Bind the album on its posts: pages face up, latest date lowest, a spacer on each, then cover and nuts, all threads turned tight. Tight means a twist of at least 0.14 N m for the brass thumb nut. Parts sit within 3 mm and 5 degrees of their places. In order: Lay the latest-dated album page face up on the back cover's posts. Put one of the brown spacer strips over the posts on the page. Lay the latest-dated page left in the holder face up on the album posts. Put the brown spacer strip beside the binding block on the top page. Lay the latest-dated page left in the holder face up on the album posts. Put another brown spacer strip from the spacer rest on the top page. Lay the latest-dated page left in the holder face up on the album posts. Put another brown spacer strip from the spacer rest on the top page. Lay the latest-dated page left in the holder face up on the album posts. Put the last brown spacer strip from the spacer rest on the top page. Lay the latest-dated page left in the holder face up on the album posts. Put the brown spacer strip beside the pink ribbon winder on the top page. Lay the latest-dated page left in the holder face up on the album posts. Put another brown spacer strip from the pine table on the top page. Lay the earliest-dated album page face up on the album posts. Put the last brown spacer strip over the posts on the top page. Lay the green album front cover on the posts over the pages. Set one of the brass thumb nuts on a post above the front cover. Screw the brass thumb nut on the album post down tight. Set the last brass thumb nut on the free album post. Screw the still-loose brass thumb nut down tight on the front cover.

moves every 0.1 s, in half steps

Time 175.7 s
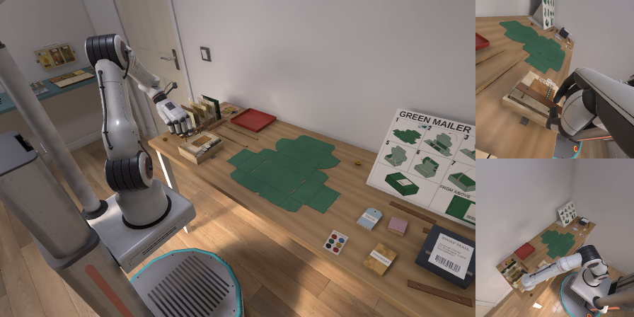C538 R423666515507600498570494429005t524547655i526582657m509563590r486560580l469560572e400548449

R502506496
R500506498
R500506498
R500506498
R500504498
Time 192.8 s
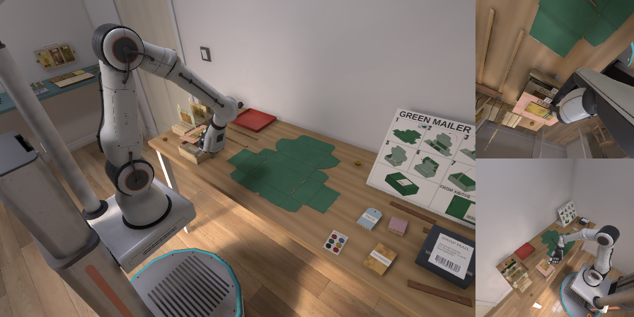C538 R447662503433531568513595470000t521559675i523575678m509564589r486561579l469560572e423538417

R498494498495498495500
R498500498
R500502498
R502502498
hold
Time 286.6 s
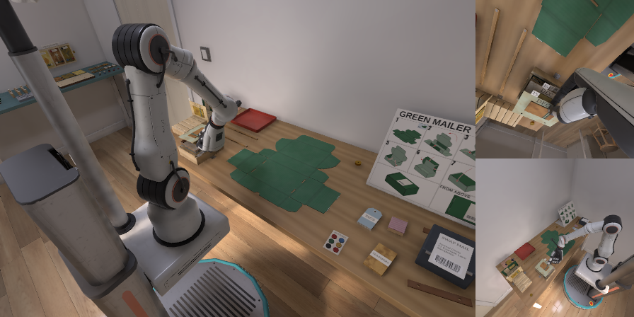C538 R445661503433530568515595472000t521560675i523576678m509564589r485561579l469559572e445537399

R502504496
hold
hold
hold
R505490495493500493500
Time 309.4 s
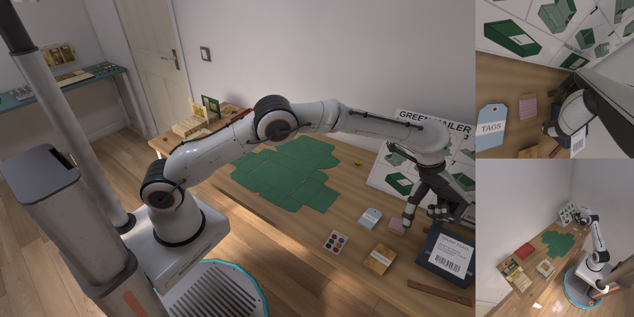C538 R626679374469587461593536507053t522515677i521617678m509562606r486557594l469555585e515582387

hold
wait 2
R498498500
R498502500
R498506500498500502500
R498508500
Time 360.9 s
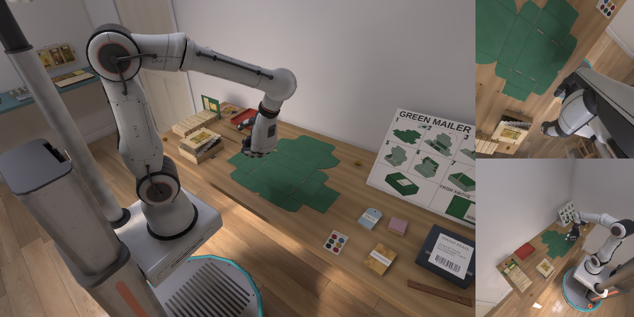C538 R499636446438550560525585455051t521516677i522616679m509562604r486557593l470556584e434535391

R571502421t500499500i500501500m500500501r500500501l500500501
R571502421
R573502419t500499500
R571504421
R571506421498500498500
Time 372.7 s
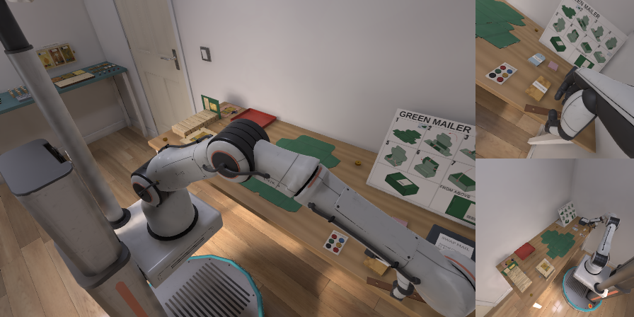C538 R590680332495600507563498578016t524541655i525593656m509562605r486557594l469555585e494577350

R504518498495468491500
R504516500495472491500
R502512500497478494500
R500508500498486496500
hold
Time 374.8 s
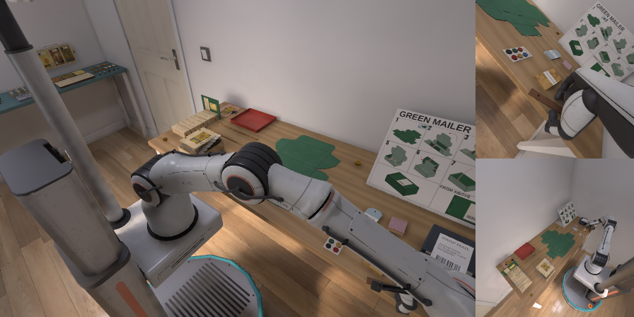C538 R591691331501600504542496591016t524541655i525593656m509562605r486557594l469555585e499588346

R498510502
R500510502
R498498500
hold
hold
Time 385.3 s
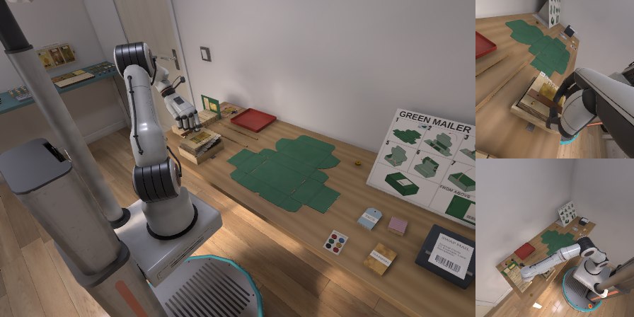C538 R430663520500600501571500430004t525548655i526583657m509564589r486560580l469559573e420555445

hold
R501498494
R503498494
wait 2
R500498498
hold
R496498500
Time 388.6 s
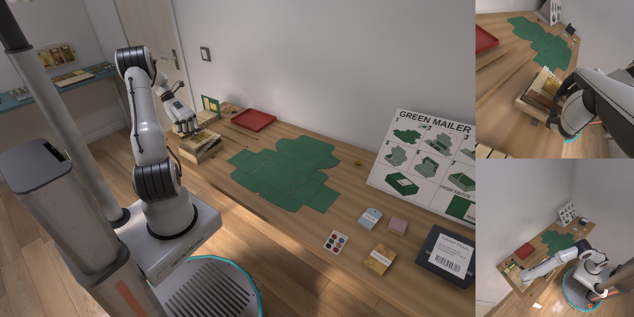C538 R428669521501600501571500430004t525548655i526583657m509564589r485561580l469559573e418558448

R500500498t501509496i501491496
Rt500503499i500497499
Rt500499500i500501500l500500501
Rt500498500l500500501
Rt500497500i500502500l501500500
Rt500497500i500503500l501500500
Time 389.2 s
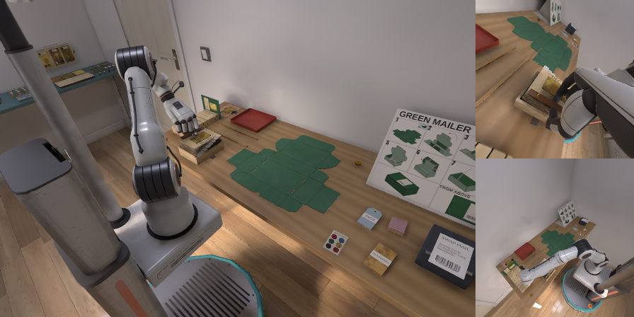C538 R427669521501600501571500430007t525546655i526585657m509564589r485561580l469559573e418558448

Rt500495500i499507500m500499502r500499502l501499501
Rm500499508r500500505l500499502
Ri499504500m500497510r500498505l501497505
Rm500498510r501496506l501498508
Rm500500508r501497506l501498507
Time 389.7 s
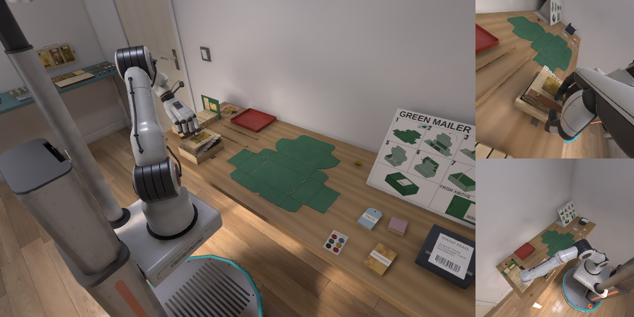C538 R427669521501600501571500430014t525541655i525591657m509561601r486557587l469556580e418558448

Rr500498505l501499505
R500496498m500501503l501500503
R500484498r500500503l501500502
R500470498r500500503
R502458496
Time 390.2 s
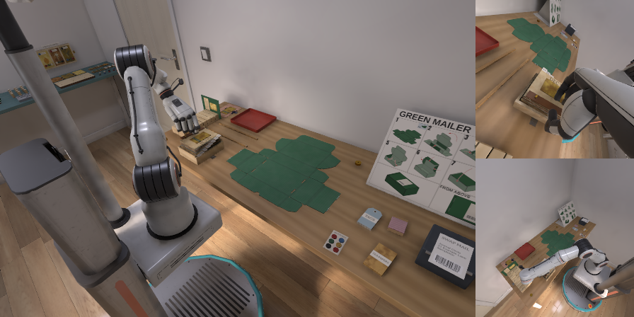C538 R427665522501600502571500430014t525541655i525592657m509562605r486556593l470556584e418557447

R502456496r500501502
R502470498
R500488498500500498500
hold
hold
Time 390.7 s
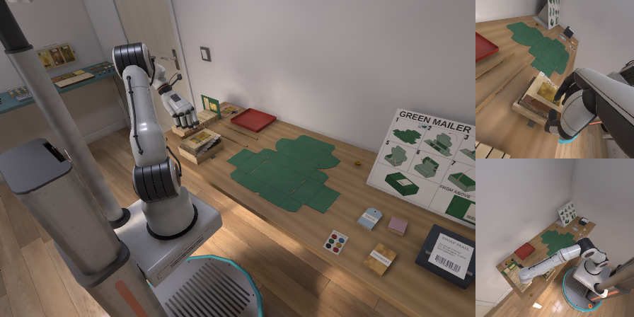C538 R427660521502600501571500430014t525541655i525592657m509562605r486557594l470556584e419556445

hold
B500501500
B500509500
B500521500
B501529500
B501524500
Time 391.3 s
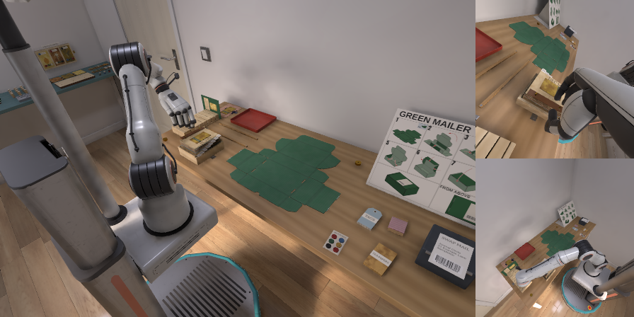C538 R422660527502600502571500430014t525541655i525592657m509562605r486557594l470556584e413556451

hold
hold
hold
hold
hold
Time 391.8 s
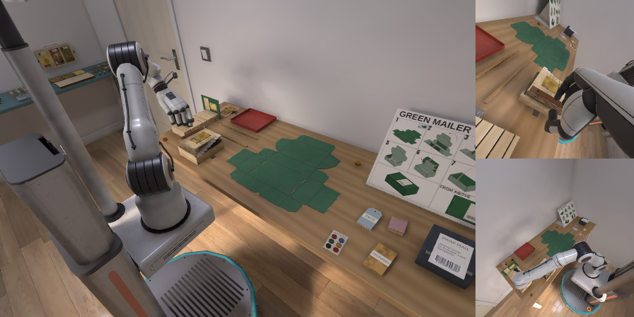C538 R420660528502600502571500430014t525541655i525592657m509562605r486557594l470556584e412556452

hold
hold
hold
Rt500498502i499503504
Rt500487514i497517516
Rt500472522i496538521
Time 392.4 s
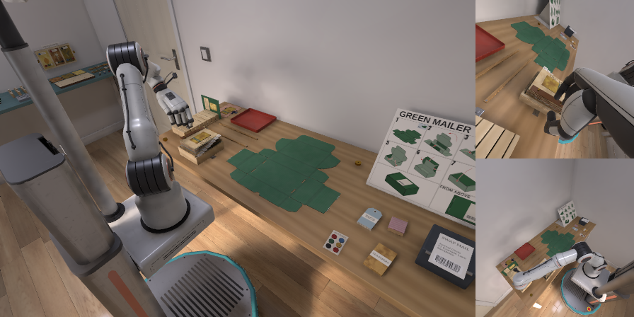C538 R420660528502600501571500430028t525533664i522603669m509562605r486557594l470556584e411556452

Rt500457518i498544514
Rt499458507i500535503
Rt497472499
Ri501507498
hold
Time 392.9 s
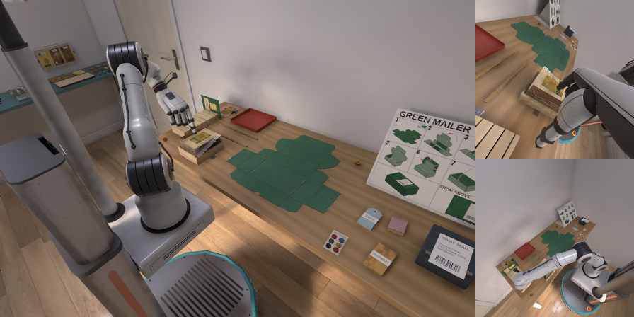C538 R420660528502600501571500430098t522485676i522647677m509562605r486557594l470556584e411556452

hold
Ri500501500
hold
hold
hold
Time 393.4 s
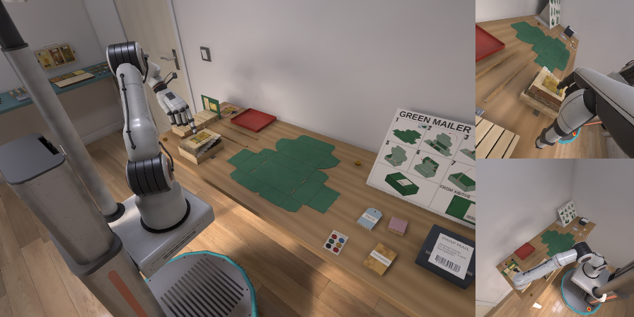C538 R420660528502600501571500430099t522485675i522648676m509562605r486557594l470556584e411556452

R502492504500494500500t500508501i500490502
R506486513500488500500t500514501i500485502
R511478527500480500500t500515501i500484501
R517472536500472500500t499512500i499489500
R520472546500466500500t499512500i499489500
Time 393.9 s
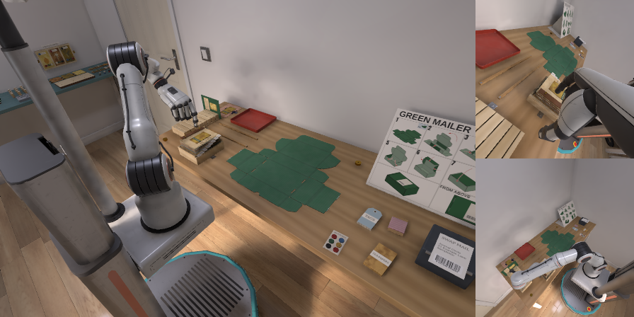C538 R423655535501600501583500444071t521503677i521629678m509562605r486557594l470556584e411556453

R522474552500464500500t500513500i500489500
R523478554500464500500t500512500i500489500
R523480556502464500500t500511500i500489500
R523484556502464500500t500510500i500489500
R523486556502464500500t500510500i500488500
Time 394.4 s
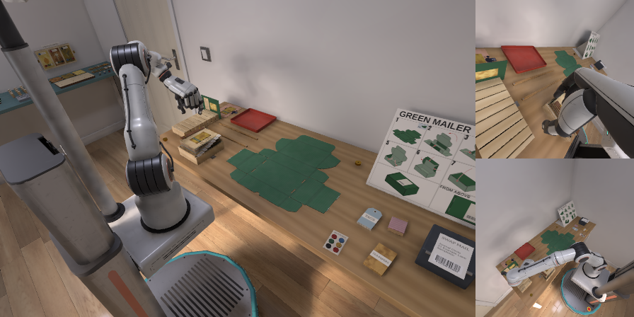C538 R429650551500600500597500475044t521521677i521610678m509562605r486557594l470556584e412557455

R523488558502464500500t500509500i500488500
R523488558502464500500t500509500i500487500
R523490558502464500500t500510500i500487500
R525490557504464500500t500510500i500486500
R525492557504462500500t500511500i501486500
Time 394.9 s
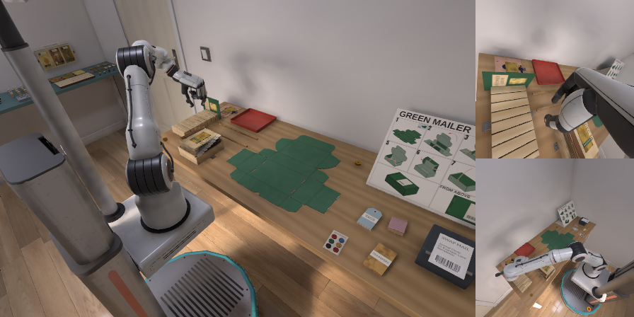C538 R435648567500600499600500509019t521536677i521590679m509562605r486557594l470556584e415560458

R523492558502462500500t500511500i501493500
R523492558502464500500t500511500i501494500
R523494558504464502500
R523494558504464502500t500503499i501492498m500500499r500500499
R523494558504464500500t500501500i500499500m500500501r499500500
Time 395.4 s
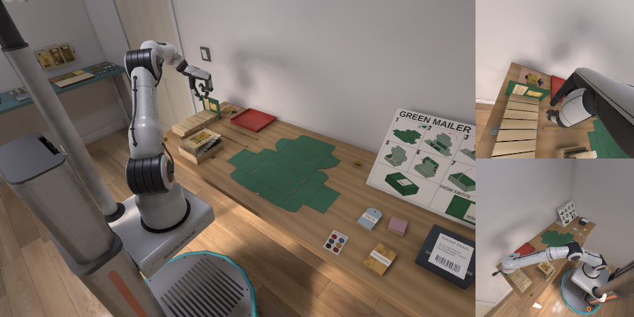C538 R442647584500600499591500543001t522548676i523579678m509562605r486557594l470556584e419564462

R523496558502464500500t500502499i500498499
R523494558502464502500t501509498i501494498m500500498r500500497l500500498
R523496556504466502500t500503500i500502500m499500500r501500500l500500501
R520496550504470502500t500503499i500498499m500500499r500500499l500500499
R515496538504476502500t500506498i501494498m500500496r500501497l501501497
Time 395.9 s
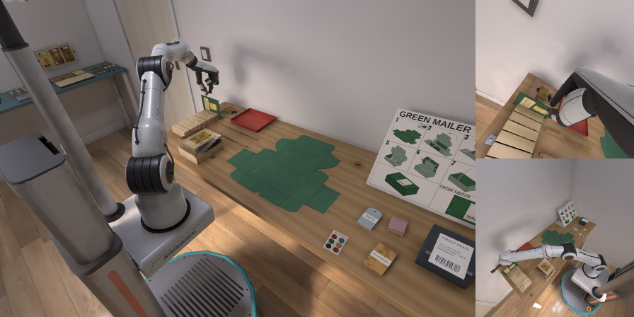C538 R447646599501600498573501568000t522553675i523577677m509562604r486557593l470556584e424571468

R511496525504484502500t500499500i500501500m500500501r500500501l501500500
Rt500502500i500499500m500500499r500500499l501500500
Rm500500495r500500496l500500497
R500498498t500505499i500495499m500500495r500500496l501500496
Rt499496502i499506502m500500503r500500503l500500502
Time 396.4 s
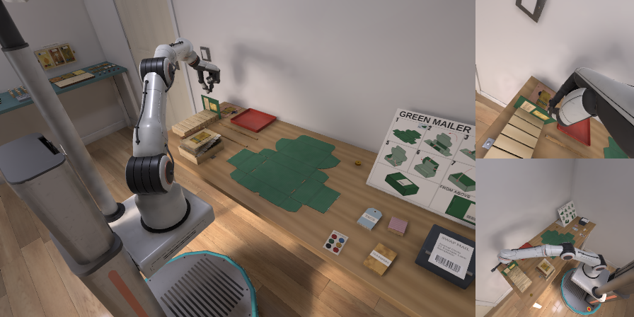C538 R448646601500600500570500572000t522556675i524575677m509562599r486557588l470556580e426573469

R500500498500500500500m500499505r500501505l500500502
R500508496m500499505r500500503l500500503
R500518496m500500502r500500502l500500502
R502528496
R502534498
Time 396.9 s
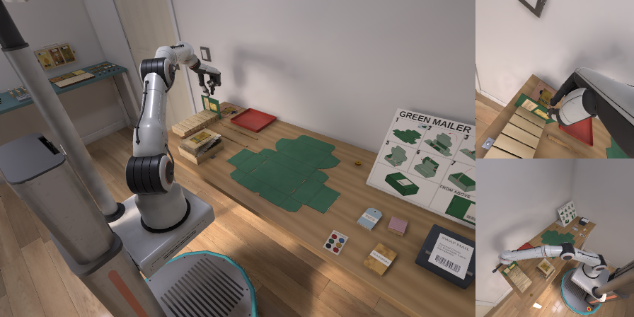C538 R448651601500600500569500572000t521551677i523581678m509561605r486557594l470556584e426574470

R502536498
R500532498
R500524496
R500514496
hold
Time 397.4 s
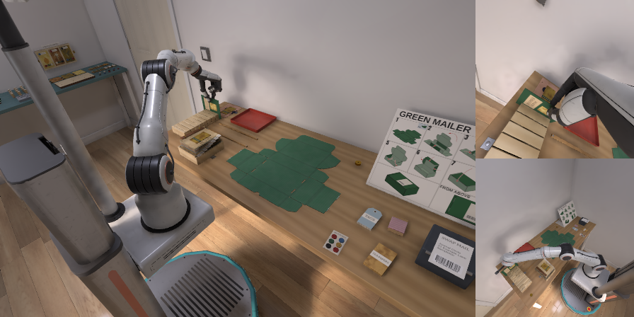C538 R448659601500600500570500572000t521551677i523581678m509561605r486557594l470556584e426575471

R502498498
hold
Rt501507500i501494500
hold
Rt500507500i501493500
Rt500506498i501493498r500500499
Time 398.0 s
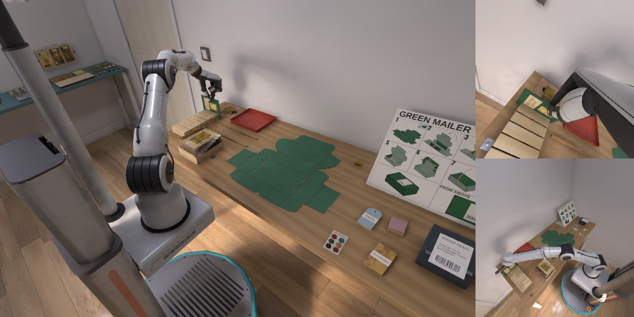C538 R449659601500600500570500572000t522557677i523577679m509561605r486557594l470556584e426575471

Rt501518493i503481492m500500496r500500496l501500497
Rt503529487i505471486m500499495
R500494498t504532486i506469485m500500495r500500496l501501496
R500486498m500500495r499500496l501501496
R500464496i505469485m500500495r499500496
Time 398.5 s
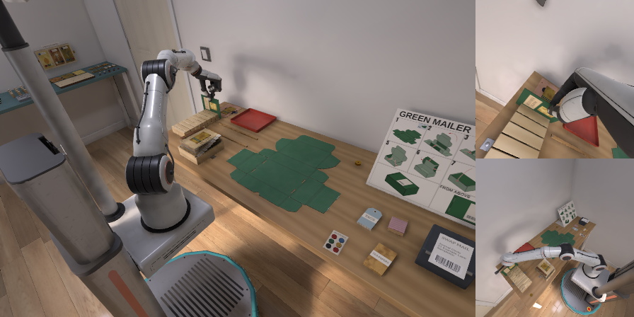C538 R449658601500600500570500572000t522559676i524575678m509561599r486557589l470557580e426575471

R500436496m500500496r500501496l500501497
R500420496m500500496r500501496l500501497
R500428496m500500496r500501496l500501497
R500452496m500500496r500501496l500501497
R500478498
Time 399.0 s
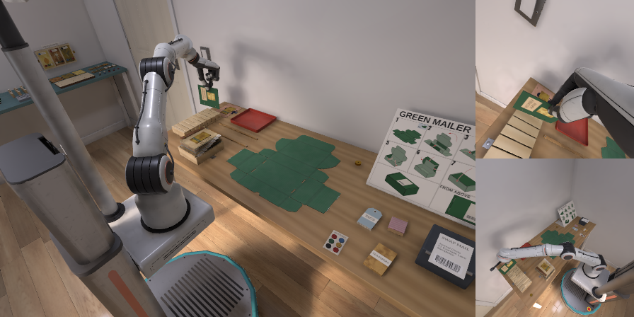C538 R448642601500600500570500572000t521559676i524575678m509561592r486558583l469558575e426573469

Rm500502498r499501497l500501497
hold
Rm500502498r499502498
R501494492500502502500
R502488484501506506500
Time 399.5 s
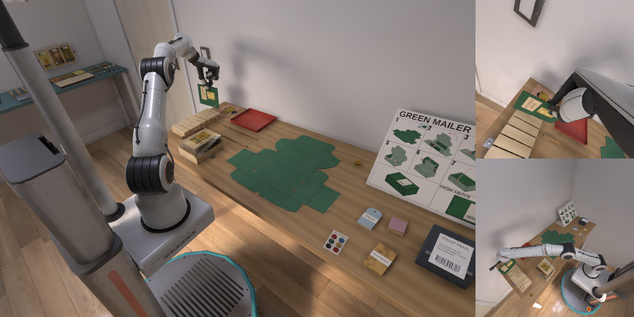C538 R448641600499600500570501571000t521559676i524575678m509564589r485560579l469560572e426573469

R504480469499512512500
R508474451498518518500
R509470439499522522500
R508472431499524524500
R509478426497526527500
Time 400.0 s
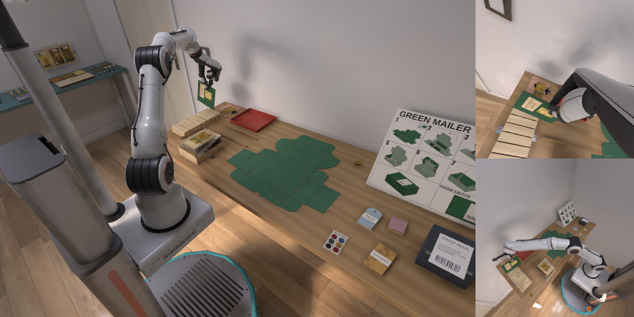C538 R449635586480598502581515556000t521559676i524575678m509564589r485560579l469560572e428561460

R509484424495526527500
R509488422495524527500
R509490422495524527500
R508494420495526527500
R508498420495526527500
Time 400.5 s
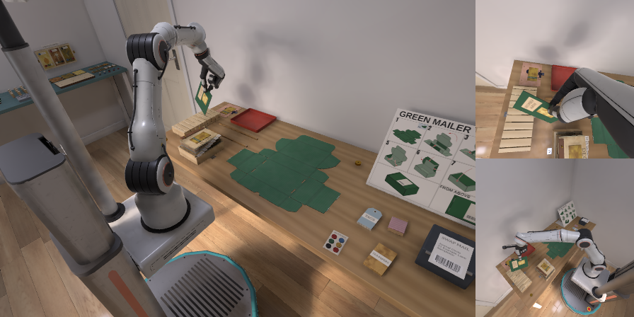C538 R451632567457590507586538535000t521559676i524575678m509564589r485560579l469560572e432550445

R508500420497524525500
R508502420497524527500
R506504421495524527500
R508506420495524527500
R508508418495524527500
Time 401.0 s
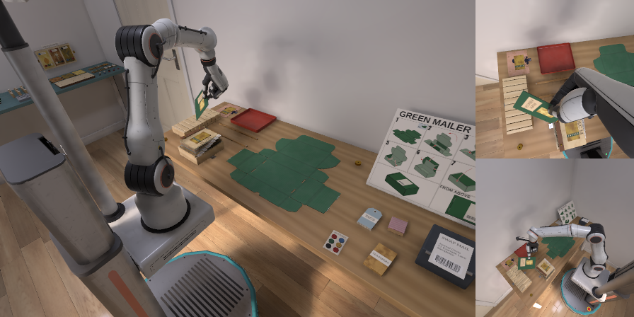C538 R452632547440578518580559514000t521559676i524575678m509564589r485560579l469560572e433542429

R508510418495524527500
R506514421495524525500
R506516421497526527500
R505518423497524527500
R505522423497524527500
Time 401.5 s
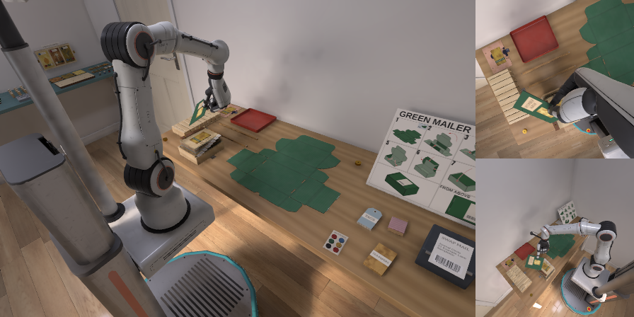C538 R453636527429561533564577495000t521559676i524575678m509564589r485560579l469560572e432537415

R505526423495524527500
R505528425495524525500
R505532427497524525500
R503536429497524527500
R502540433497524527500t505530487r500501500
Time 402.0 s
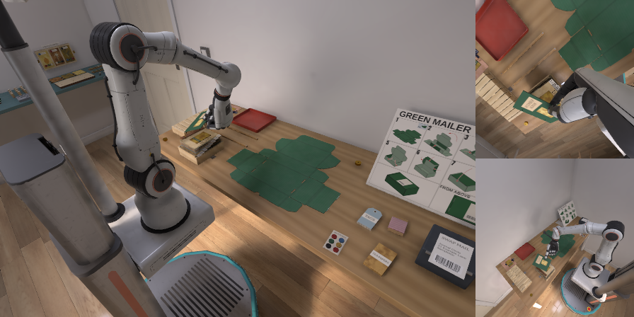C538 R454644508426544551540590481000t522559676i524575678m509564589r485560579l469560572e430536406

R502546435497524525500
R501550441497522525500
R500550450497522523500
R499544462496518519500
R501532474498512514500
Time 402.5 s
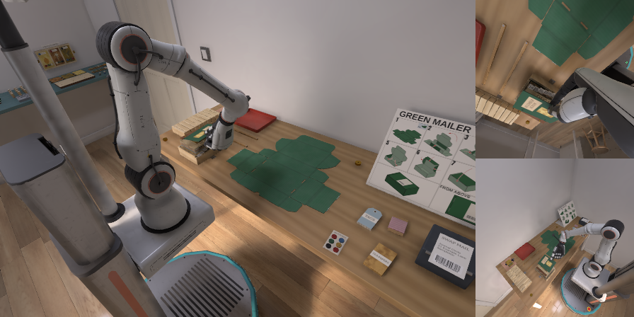C538 R455656495430529565516595474000t522559676i524575678m509564589r486561579l469560572e433536406

R500520484499508508500
hold
hold
hold
hold
hold
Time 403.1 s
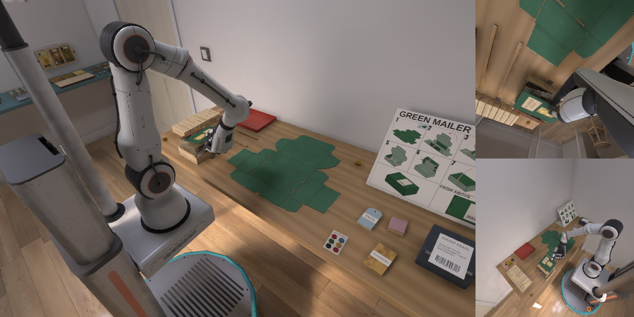C538 R455657494431528566513595473000t522559676i524575678m509564589r486561579l469560572e434536406

hold
R500500500
hold
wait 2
R492496503502502500500
R485492510504502500500
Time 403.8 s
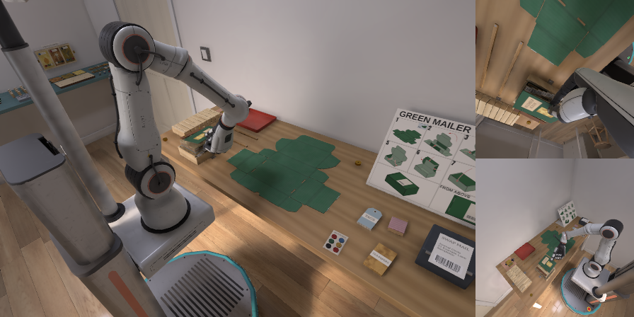C538 R454657495431528567513596474000t522559676i524575678m509564589r486561580l469560572e434536406

R476492519504502500500
R471494526
R473496525
R480500519
R487504512t506530487
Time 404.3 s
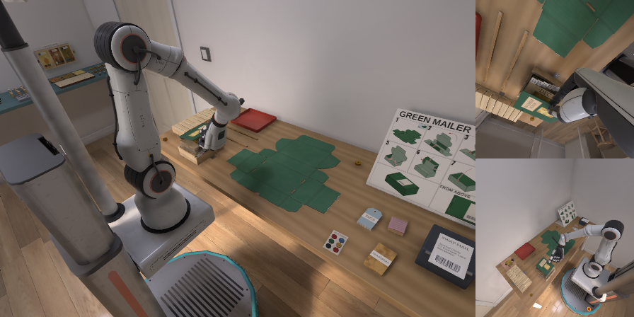C538 R447656501431527568513596475000t522559676i524575678m509564589r486561580l469560572e432536406

R493508505
R494510503
R496510502
R496510502
R498510502
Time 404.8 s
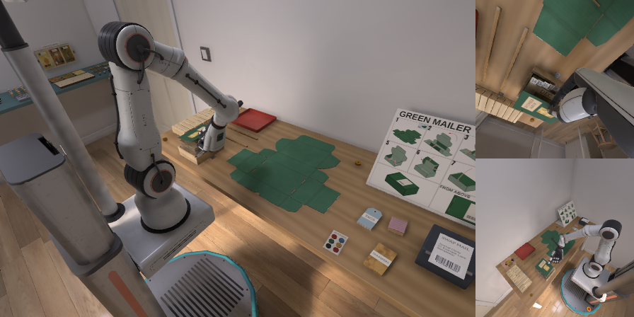C538 R446659503431527568513596475000t522559676i524575678m509564589r486561579l469560572e433536408

R498508500
R500508498
hold
hold
hold
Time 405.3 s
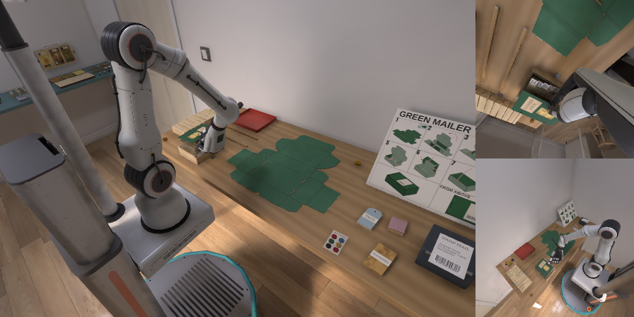C538 R446661503431527568513596475000t522559676i524575678m509564589r486561579l469560572e434537409

R502496500496498498500
R504494502493498495500
R502496500
hold
R502500496
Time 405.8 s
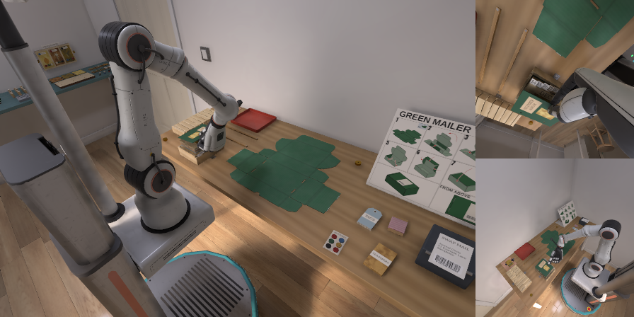C538 R446661503432530566515595472000t522559676i524575678m509564589r486561580l469560572e433536409

R504502498500498500500
hold
R502502500
R500502500
R498502502
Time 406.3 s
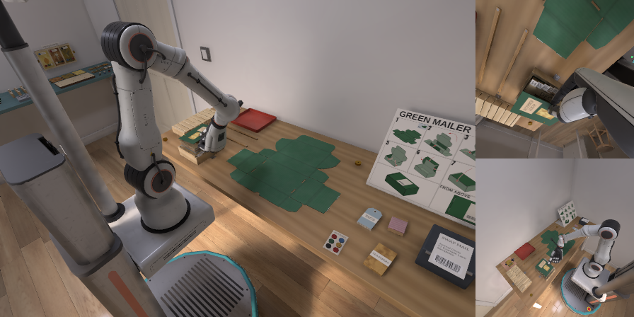C538 R447661503431530566515595472000t522559676i524575678m509564589r486561579l469560572e434537410

hold
R496502498
hold
R498502498
hold
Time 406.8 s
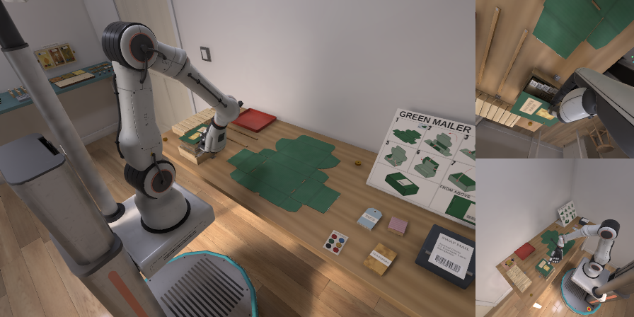C538 R447662503431530566515595472000t522559676i524575678m509564589r486561580l469560572e434537410

hold
hold
R496492500492502499500
R494486503486504498500
R496490500488502499500
hold
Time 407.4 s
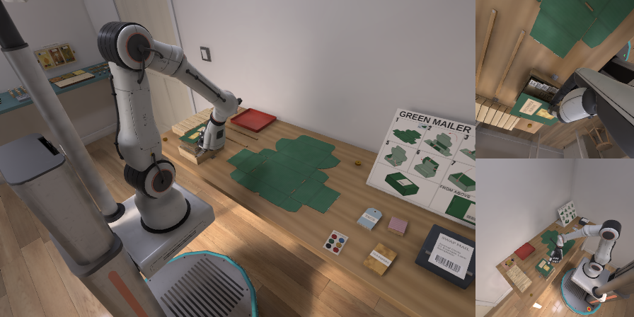C538 R446661503432535565515593465000t522559676i524575678m509564589r486561579l469560572e433536409

R498500498
R498500496t507529487
R500500498
R502500498
R502502500
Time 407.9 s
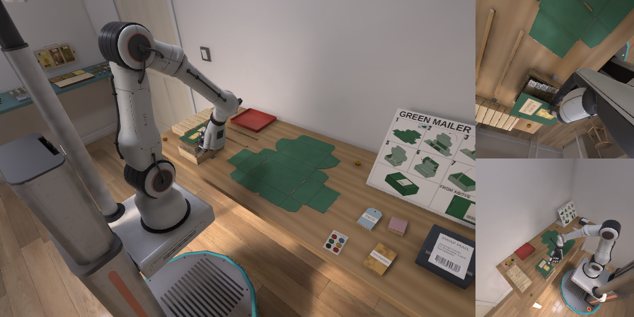C538 R446661502432535564515593465000t522559676i524575678m509564589r486561580l469560572e433536409

R502502502
hold
R500500502
R498500502
R496500502
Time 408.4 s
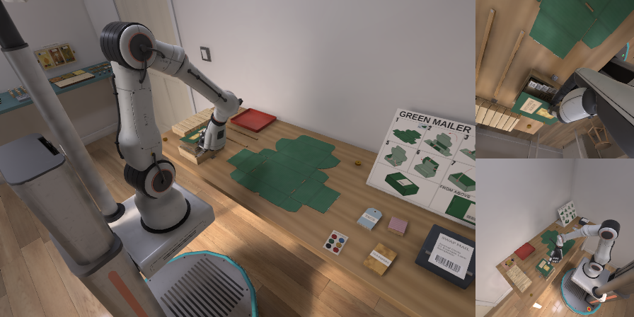C538 R447661503432535564515592465000t522559676i524575678m509564589r486561580l469560572e433537410

hold
R496502500
hold
R498500500
R500500500
